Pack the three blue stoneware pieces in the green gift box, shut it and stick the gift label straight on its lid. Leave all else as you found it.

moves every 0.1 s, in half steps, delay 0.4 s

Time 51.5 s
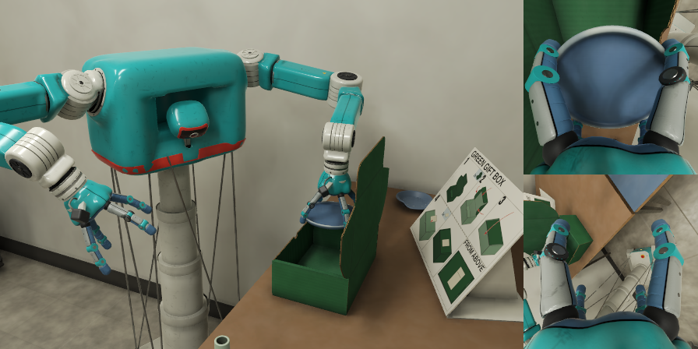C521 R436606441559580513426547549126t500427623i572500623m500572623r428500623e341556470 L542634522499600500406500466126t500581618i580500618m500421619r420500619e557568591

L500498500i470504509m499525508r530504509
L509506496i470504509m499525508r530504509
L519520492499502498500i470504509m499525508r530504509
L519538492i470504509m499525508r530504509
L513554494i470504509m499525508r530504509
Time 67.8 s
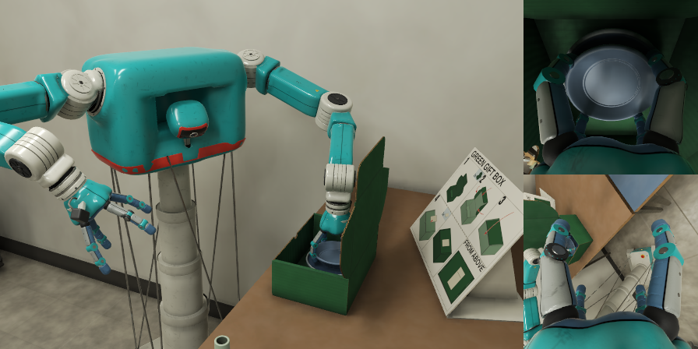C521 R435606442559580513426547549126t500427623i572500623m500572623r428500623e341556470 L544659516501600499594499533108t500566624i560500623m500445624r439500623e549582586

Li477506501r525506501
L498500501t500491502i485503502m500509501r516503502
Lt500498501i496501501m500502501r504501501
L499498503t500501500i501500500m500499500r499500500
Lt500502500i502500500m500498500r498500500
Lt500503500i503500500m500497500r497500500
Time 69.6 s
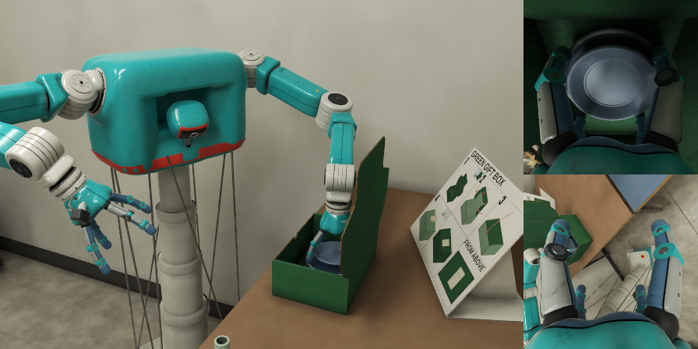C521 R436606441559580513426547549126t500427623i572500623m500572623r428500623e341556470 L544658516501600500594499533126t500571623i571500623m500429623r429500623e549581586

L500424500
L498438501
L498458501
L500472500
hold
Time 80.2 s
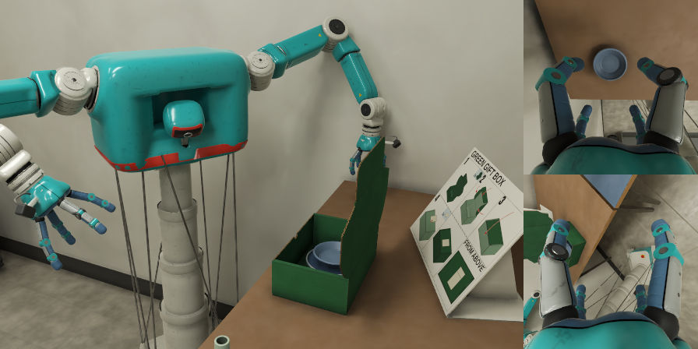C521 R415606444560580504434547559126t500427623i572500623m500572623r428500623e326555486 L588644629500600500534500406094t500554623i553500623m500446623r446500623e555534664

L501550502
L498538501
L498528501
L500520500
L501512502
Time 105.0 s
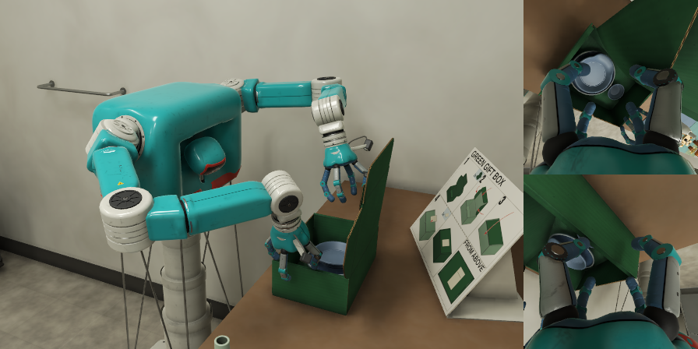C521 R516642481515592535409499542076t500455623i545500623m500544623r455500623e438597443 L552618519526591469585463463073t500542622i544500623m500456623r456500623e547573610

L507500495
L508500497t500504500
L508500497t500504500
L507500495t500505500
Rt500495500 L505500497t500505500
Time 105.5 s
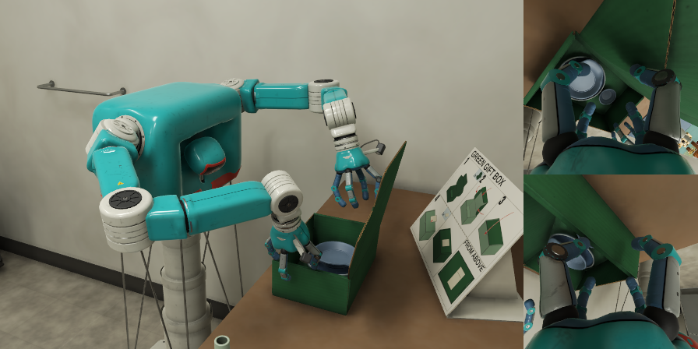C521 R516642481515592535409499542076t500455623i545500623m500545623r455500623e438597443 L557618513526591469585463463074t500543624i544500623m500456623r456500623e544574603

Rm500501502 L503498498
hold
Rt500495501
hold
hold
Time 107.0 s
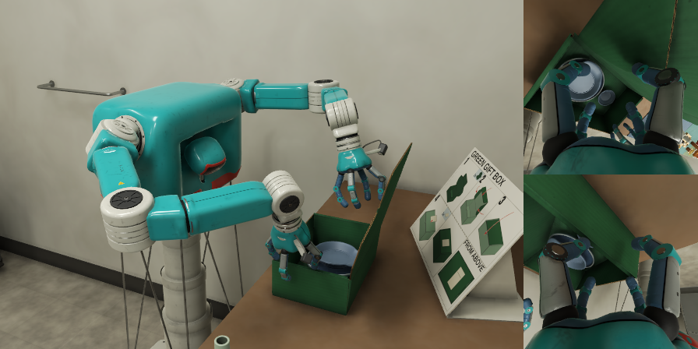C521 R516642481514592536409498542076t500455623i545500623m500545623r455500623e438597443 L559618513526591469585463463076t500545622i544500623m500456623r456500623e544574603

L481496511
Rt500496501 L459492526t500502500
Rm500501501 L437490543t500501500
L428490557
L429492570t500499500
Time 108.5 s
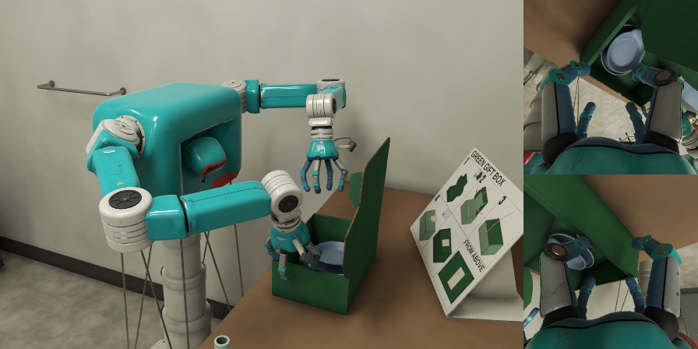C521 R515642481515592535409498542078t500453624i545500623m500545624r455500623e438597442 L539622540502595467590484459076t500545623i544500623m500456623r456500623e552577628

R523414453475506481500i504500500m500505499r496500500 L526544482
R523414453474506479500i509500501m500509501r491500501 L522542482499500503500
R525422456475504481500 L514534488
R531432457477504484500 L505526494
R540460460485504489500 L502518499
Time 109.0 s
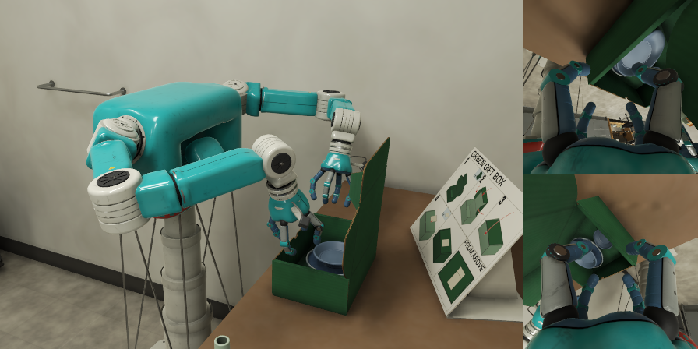C521 R518622472527594519412516544065t500458623i537500623m500537623r463500623e435586440 L545633542482593468590502456076t500545623i544500623m500456623r456500623e553587633

R548490467 L500512500
R543518478
R531538486499500498500 L498508501
R516548491
R505550497
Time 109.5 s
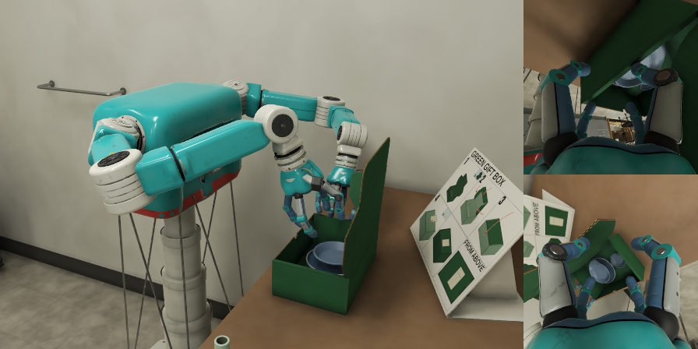C521 R528606460540591501417536543076t500455623i545500623m500544623r455500623e438577441 L548640539481593467590502456076t500544623i544500623m500456623r456500623e552592630

R501540502
R499526503 Lt500502501
R498514501
hold
Lt500503501
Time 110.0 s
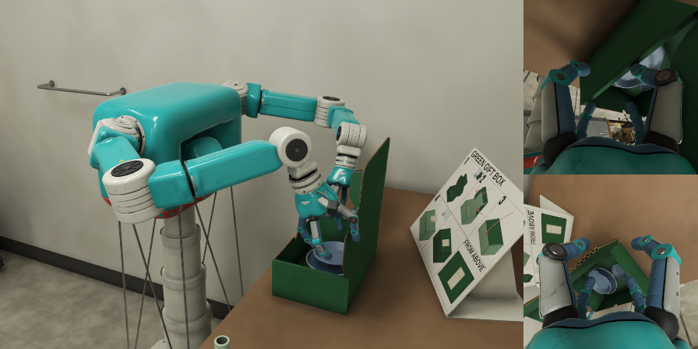C521 R533618457541591500417537543076t500455623i545500623m500544623r455500623e442582443 L548640539482593466590501456075t500544623i544500623m500456623r456500623e552592631

hold
hold
hold
hold
R502498499 Lt500503500
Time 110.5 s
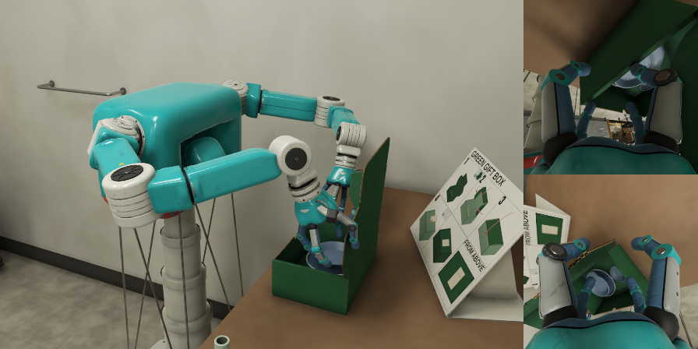C521 R533621457541591500418537543076t500455623i545500623m500544623r455500623e441584443 L548640539483592466590501456075t500544623i544500623m500456623r456500623e552592631

Lt500504500
R503498501
Lt500504501
R500498500
R497498499 L499508503
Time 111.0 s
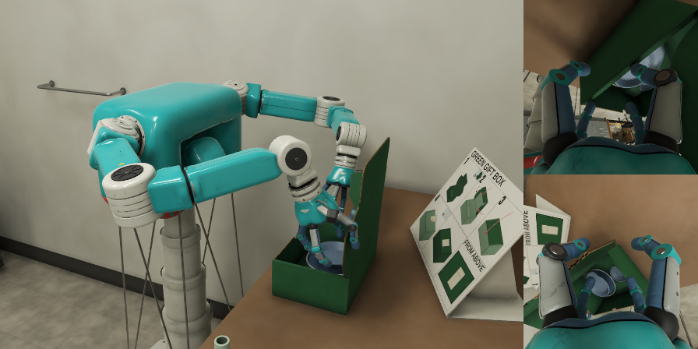C521 R533621457541591500418537543076t500455623i545500623m500544623r455500623e441584443 L548640539483592466590501456075t500544623i544500623m500456623r456500623e552592631

R491500504 L499512503502500499500
R481502511 L498514501
R465504517498500501500 L499514503
R453508523 Lt500505501
R446512530t500501501
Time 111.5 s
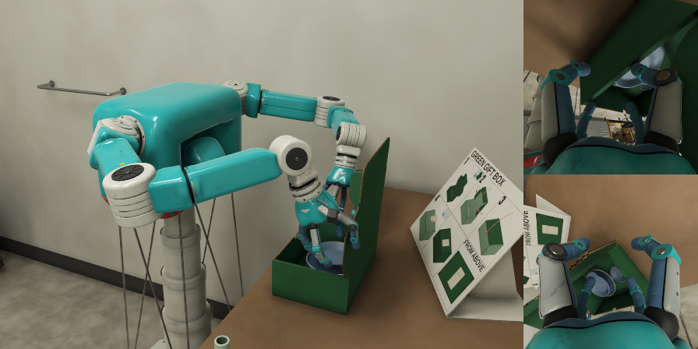C521 R533621457541591500418537543076t500455623i545500623m500544623r455500623e442584443 L548640539483592466590501456075t500544623i544500623m500456623r456500623e552592631

R447512536501500502500
R455512543
R466508553t500503500
R483504560t500504500 L499514503502500503500m500499500
R500498563t500505500 Lt500506501
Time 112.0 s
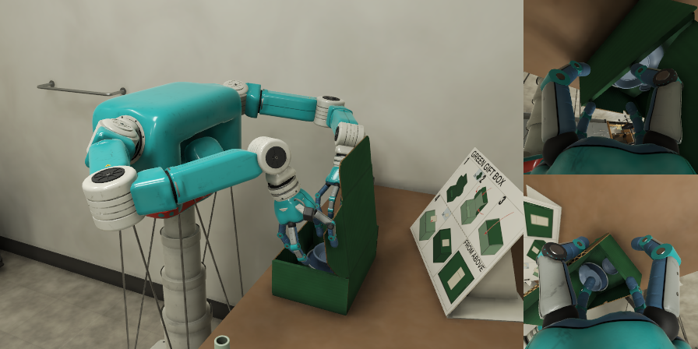C521 R524622462541591499418538542077t500454623i545500623m500544623r455500623e434585440 L548640539484593465590499456075t500544623i544500623m500456623r456500623e552592631

R519492562
R531488556
R543488548t500504499 Lt500506500
R553488541
R561492533
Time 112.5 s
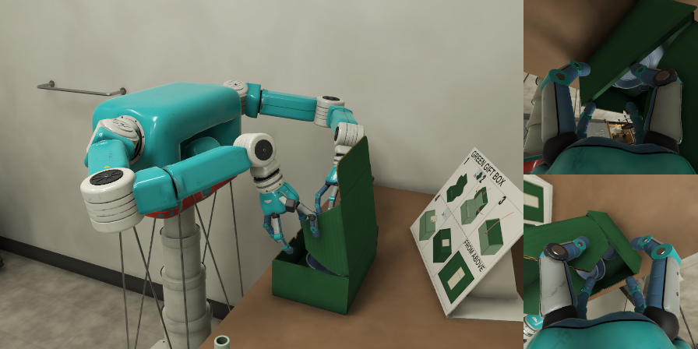C521 R516624478540591500417537543077t500454624i545500623m500544623r455500623e433585440 L548640539485592465590498456075t500544623i544500623m500456623r456500623e552593631

R563494525
R565496513t500498500 Lt500506501
R564498502 Lm500498500
R551498496t500496500
R535498495
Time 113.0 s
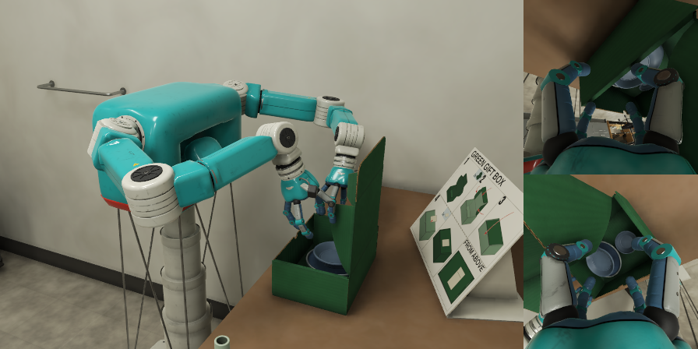C521 R529622489540592500417537543072t500459623i545500623m500544623r455500623e449586446 L547641539484592465590499456075t500544623i544500623m500456623r456500623e552593631

R519498496t500496501 Lm500498501
R511500498t500496501
R506500498t500496501
R505498497
R505498497t500497500
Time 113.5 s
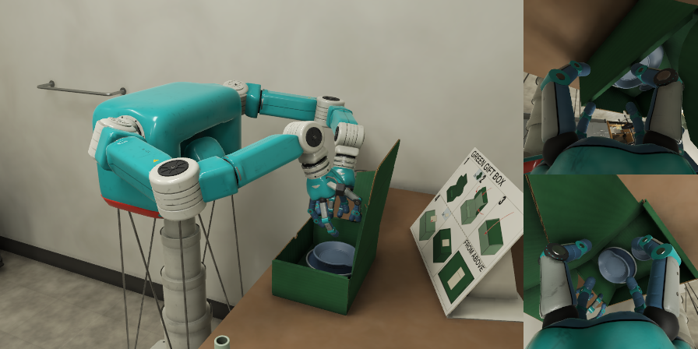C521 R542622490540592500417536542073t500458622i545500623m500544623r455500623e459586453 L547641539484592465590499456075t500544623i544500623m500456623r456500623e552593631

R505498497t500497500 Lm500497500
Lt500507501
hold
Rt500497500
hold
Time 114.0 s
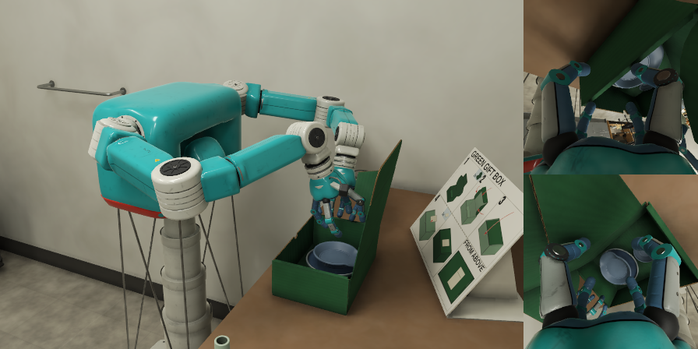C521 R543622489540591500417537542075t500456623i545500623m500544623r455500623e460586454 L547640539484592465590499456075t500545623i544500623m500456623r456500623e552593631

hold
R485496506t500491500i505500500m500505500r495500500 L493494507505500504500t500494500i492500500m500508500r508500500
R465494512 L486470512t500489500i488500500m500512500r512500500
R437492521t500491499m500505500 L477434516504504499500t500489500i488500500r512500500
R413488526 L465408519504510492500i495500500m500505500r505500500
R400486518t500497499e445488465 L460402520507516485500t500497500m500502500
R400488503500496500500t500499500e433484463 L461402517506520481500t500485496i481500494m500520494r519500494e498426489
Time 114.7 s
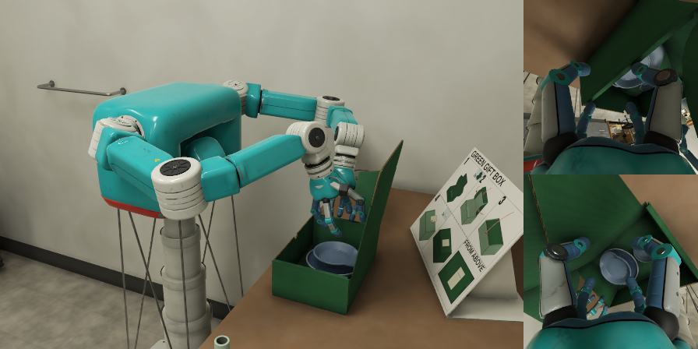C521 R543622490540591500417537542078t500453623i545500623m500545623r455500623e460586453 L547640540484593466590500456077t500546624i543500623m500456623r457500623e552592632

R410476489495490503500t500502501 L464402515507522478500t500496500i498500500m500503500r502500500
R424456477490482507500t500504501 L463404513507524478500t500490497i486500496m500513496r514500496
R442438465486474507500t500505501 L473410504507524478500t500505501i507500502m500493502r493500502
R462428456484470509500 L492418488506522477500t500504501
R488432447482466510500t500502500 L515428465506522477500
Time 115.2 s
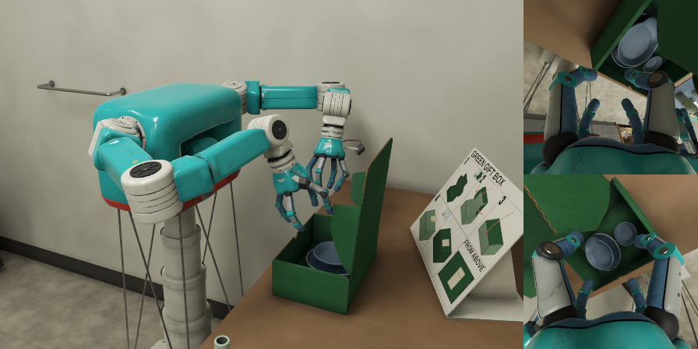C521 R521619493541591500417538542091t500445622i549500623m500550623r451500623e446584445 L539619544489595472585494447050t500532623i531500623m500469623r469500623e553578632

R516444443481466511500 L535440449507522478500
R543454439480466509500 L549448437507522478500
R561462436480466509500 L553450432506522477500
R570464432480466509500 L553448429506524477500
R570466435481466508500 L553448429506524477500
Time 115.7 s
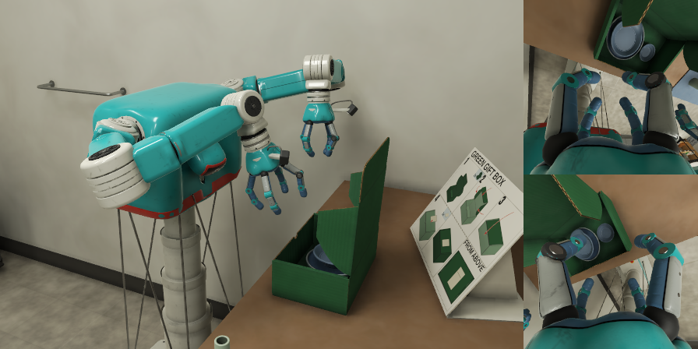C521 R508606484536593497409536520086t500450624i549500623m500550623r451500623e435573441 L535598544504597478571482432046t500530623i529500622m500471622r472500622e549561624

R562470443482470505500 L553450429503522476500
R549476452483476504500 L553452432503522476500
R535480466489482502500 L547456438502520479500
R521488481494490502500 L539462447502516482500
R507492493 L525474466501510487500
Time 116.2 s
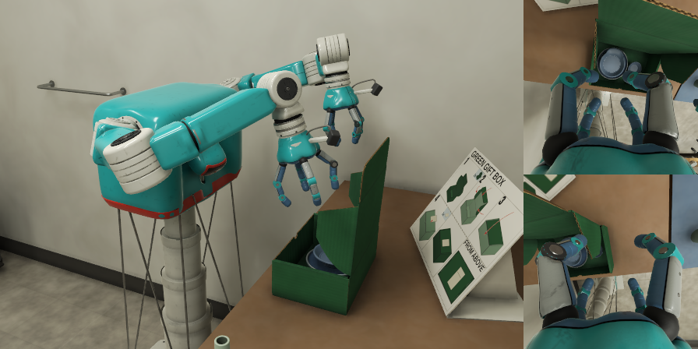C521 R524594465529595491406527480086t500450623i549500623m500550623r451500623e445568446 L550582525522596483548474416049t500531623i531500623m500469623r469500623e539552604

R500496500497498499500 L513484484500506493500
R498496501 L507492493
hold
hold
hold
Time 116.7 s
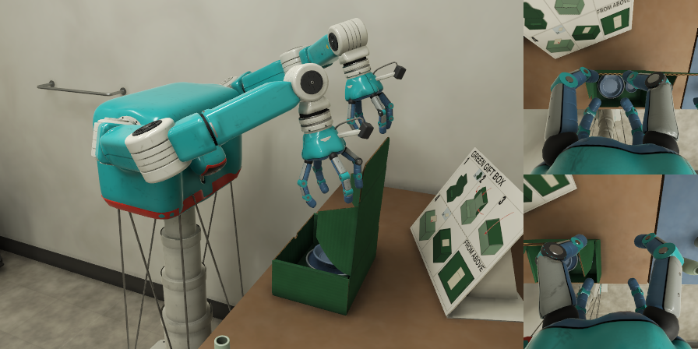C521 R533591457527595487409522465086t500450623i549500623m500550623r451500623e452566450 L562573511534592483530472409049t500531623i531500623m500469623r469500623e522548585

hold
hold
L497496502
L496496505
R497496502 L496496505
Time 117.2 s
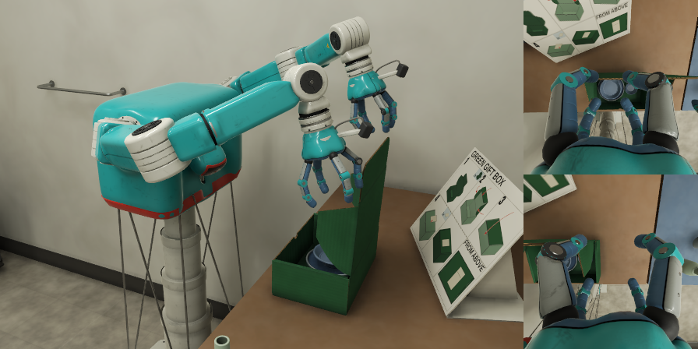C521 R533590457528595487409521464086t500450623i549500623m500550623r451500623e452566450 L563572509536592482528471408049t500531623i531500623m500469623r469500623e520548583

hold
hold
R498498501
L498500501t500492500i492500500m500508500r508500500
L502504499t500488500i489500500m500511500r511500500
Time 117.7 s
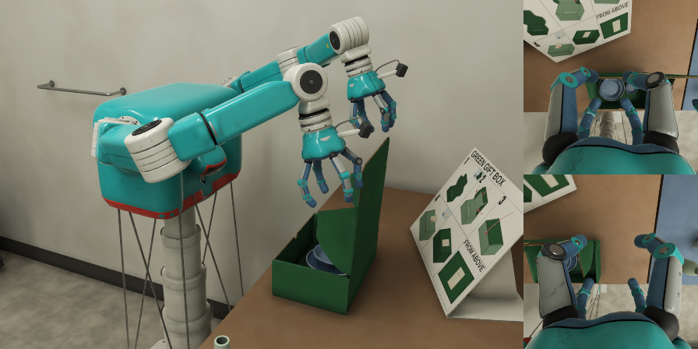C521 R533590457528595487409521464086t500450623i549500623m500550623r451500623e452566450 L563571510536592482528471408049t500531623i531500623m500469623r469500623e521548584

L505510497502500499500t500488500i489500500m500511500r511500500
L508518494t500488500i488500500m500512500r512500500
L508516494t500488500i488500500m500512500r512500500
L504508499t500495500i489500500m500511500r511500500
Lt500495500i494500500m500506500r506500500
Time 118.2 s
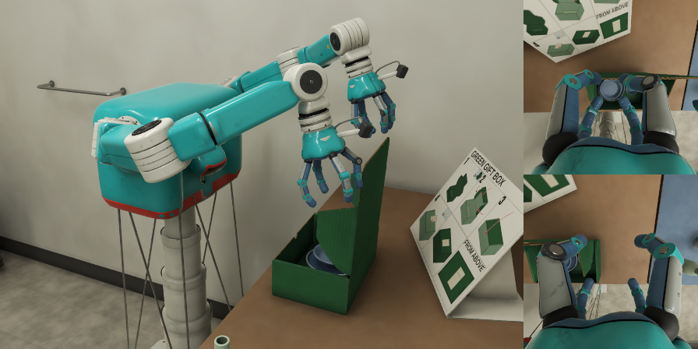C521 R533590457528595487409522464086t500450623i549500623m500550623r451500623e452566450 L563572510536592482528471408038t500525623i526500623m500474623r474500623e521549584

Lt500498499i497500499m500503499r502500499
Lt500493497i493500496m500507496r507500496
Lt500497498i496500498m500504498r504500498
Lt500495497i491500496m500509496r509500496
Lt500498498i495500497m500505497r505500497
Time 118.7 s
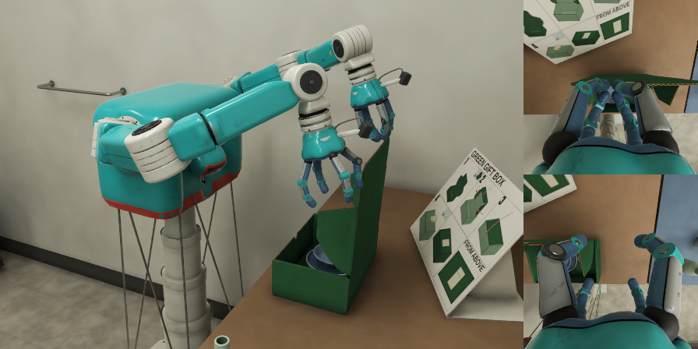C521 R533590457528595487409521464086t500450623i549500623m500550623r451500623e452566450 L565576509536592483528472408009t500511623i511500623m500489623r489500623e521551582

Lt500506501i504500500m500496500r496500500
Lt500516501i515500501m500485501r485500501
Lt500518502i518500502m500482502r482500502
Lt500513501
Lm500491501
hold
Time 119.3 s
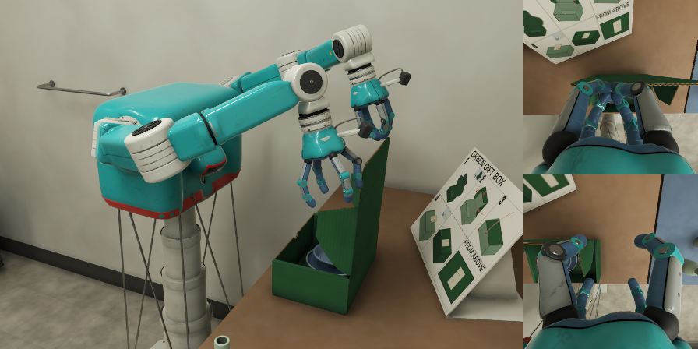C521 R533590457528595487409522464086t500450623i549500623m500550623r451500623e452566450 L565576509536592483528472408006t500510622i509500621m500491621r491500621e521551582

hold
hold
hold
L500502500499500498500t500491500i491500500m500509500r509500500
L503510501497500495500t500488500i487500500m500512500r512500500
L503516505496500491500t500487500i487500500m500512500r513500500
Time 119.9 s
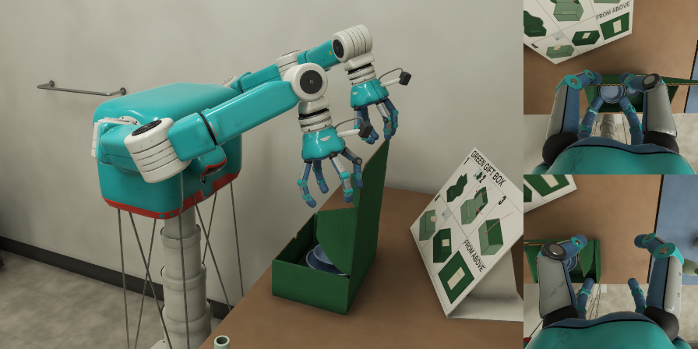C521 R533590457528595487409521464086t500450623i549500623m500550623r451500623e452566450 L565576509536592483528472408039t500526623i526500623m500474623r474500623e521551582

L498518508496500491500i492500499m500508499r508500499
L482514512498500494500t500495498i492500497m500508497r508500497
L466506518t500491495i487500493m500513493r513500493
L460502520t500489494i483500491m500517491r517500491
L461502522i485500492m500514493r515500492
L465502519499500498500r513500493
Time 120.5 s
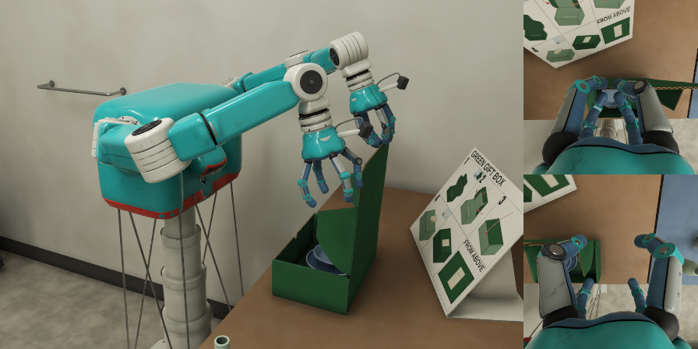C521 R533590457528595487409521464086t500450623i549500623m500550623r451500623e452566450 L566579509541589480526468409015t500513624i514500624m500485623r486500624e528552588

L470504516498500497500
L473506514498500494500
R499496503 L476508514498500494500
R506496513 L479514512496500491500
R517496525501500502500 L484524511493498486500
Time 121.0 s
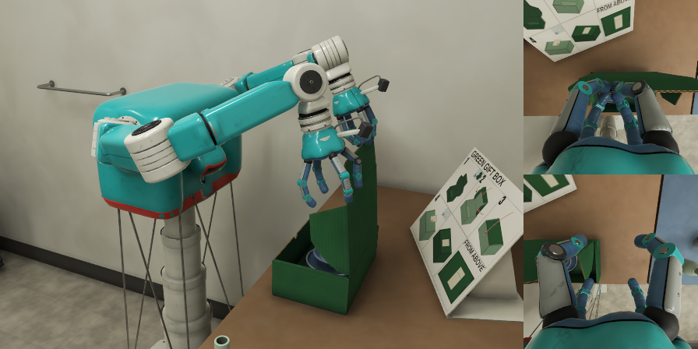C521 R533590457528595487409522464086t500450623i549500623m500550623r451500623e452566450 L556581513542588479525467409006t500510622i509500622m500490621r491500622e533550596

R533496545502500503500 L495540506490498478500
R549494564503500505500 L507556500488498472500
R559496576503500508500 L515568497490500471500
R564494582503500508500 L515572497489500474500
R562492583503500505500 L510568500490500478500m500512493r513500493
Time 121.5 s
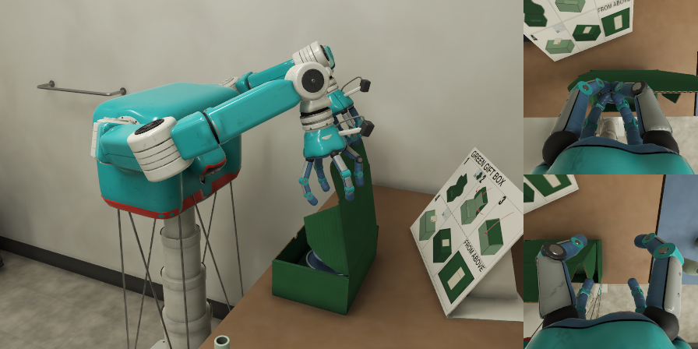C521 R534590460527595487409521465086t500450623i549500623m500550623r451500623e454565451 L550583516550583475522460411005t500509622i509500621m500491621r492500621e536549601

R558494581503500505500 L506566501492500481500
R544508564505500507500 L506554501495500486500
R529520543505500507500 L504542502498500494500
R514532520502500506500 L504528502502500499500
R503538508502500506500 Lm500517490r517500489
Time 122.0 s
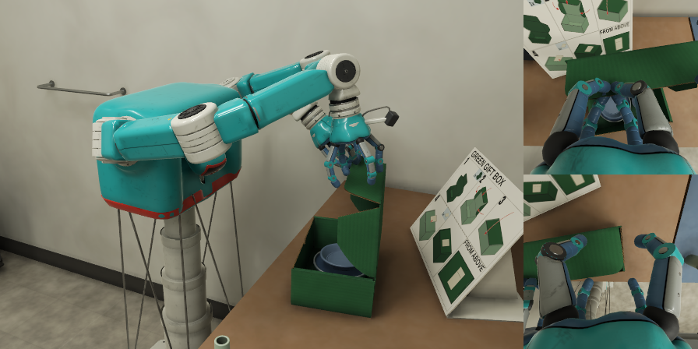C521 R547589477522597490408517465086t500450623i549500623m500550623r450500623e471562468 L552594515568566467511446416006t500509622i510500621m500489623r490500623e539554602

R498538501503500505500
R498532501502500503500
R500520500502500503500
R500512500
hold
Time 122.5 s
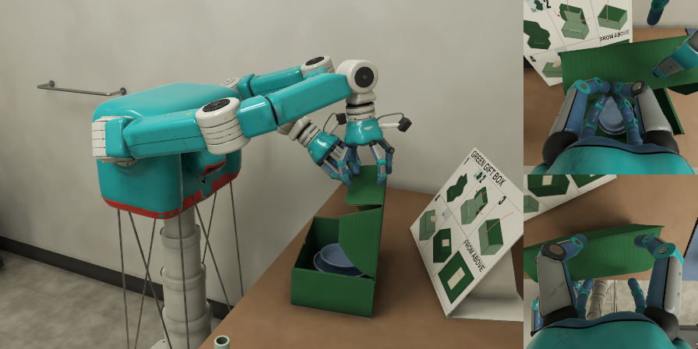C521 R555596490515599493407512465086t500450623i549500623m500550623r450500623e479563480 L552601515575555463504440420008t500509621i510500620m500487624r487500625e540558601

R500506500
hold
hold
R503506498501498502500
R509504499501492502500
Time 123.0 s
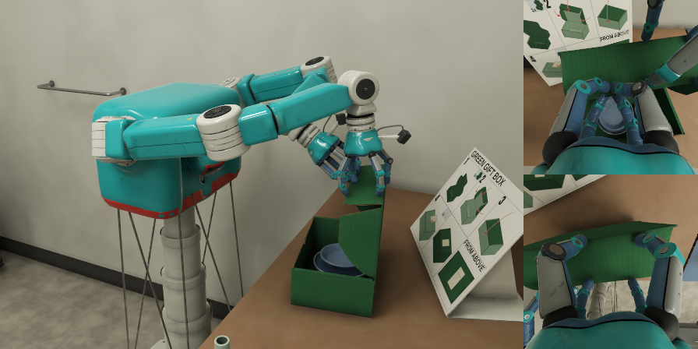C521 R555600490514599494407511466086t500450623i550500623m500550623r450500623e479566479 L552602515575555463504440420009t500509621i510500620m500487624r487500625e540558601

R518502498499484503500
R523502499500480500500
R522504500500480500500
R519506499500484500500
Rm500498500 L499510503
Rm500496500
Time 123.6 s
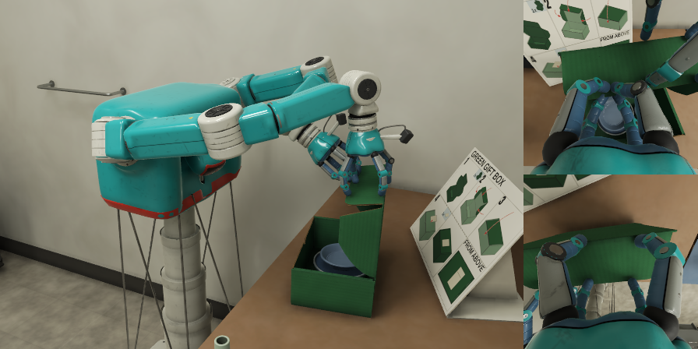C521 R556600490513599495409510460086t500450623i549500623m500550623r450500623e480566481 L552602515575554463504440420009t500509621i510500620m500487624r487500625e540558601

Rm500494500
hold
Rm500493501r502500500 L500498500500500500500
hold
Rm500493501
